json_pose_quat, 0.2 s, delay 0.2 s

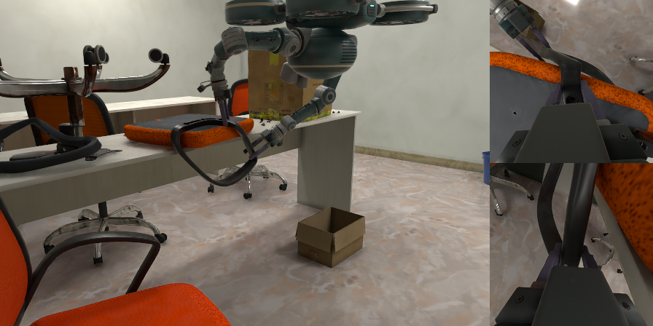R 226 207 674, 37 74 -56, 91 -15 39, 39. L 220 337 835, -5 -17 -98, -62 78 -10, 37. Camera -1031 1351 1075, 72 -64 -25, -67 -74 -1
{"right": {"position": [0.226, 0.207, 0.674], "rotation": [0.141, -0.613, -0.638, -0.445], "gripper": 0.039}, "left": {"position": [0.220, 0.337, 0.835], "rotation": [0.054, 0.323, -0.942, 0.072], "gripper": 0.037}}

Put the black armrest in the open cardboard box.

{"right": {"position": [0.226, 0.206, 0.673], "rotation": [0.142, -0.613, -0.638, -0.444], "gripper": 0.070}, "left": {"position": [0.219, 0.338, 0.834], "rotation": [0.058, 0.324, -0.942, 0.071], "gripper": 0.027}}
